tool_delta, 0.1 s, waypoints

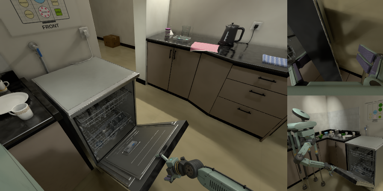R 108 810 313, -50 80 34, 44 57 -69, 120. Base. Head 32 39. Camera 1349, 0 63 78, 100 0 0

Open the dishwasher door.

R508532508499500499499 B500500500 E500500
